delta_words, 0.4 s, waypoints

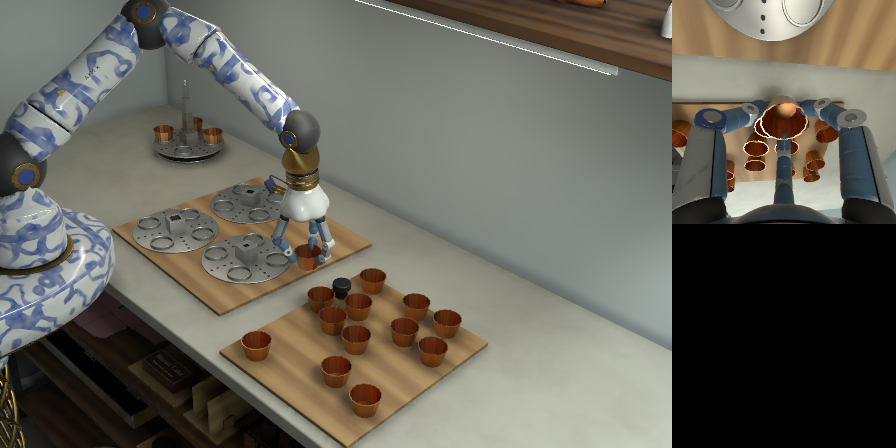R -22 821 1297, 8 100 2, 95 -8 30, 42, tips 0 -30 146, 25 14 146, -24 14 146. Base. Camera 917, 2 50 86, 100 -4 0

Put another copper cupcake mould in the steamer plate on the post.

R left 76 down 1 away 131 ccw 16 close 15t500509497i489494496m512493495 B500500500
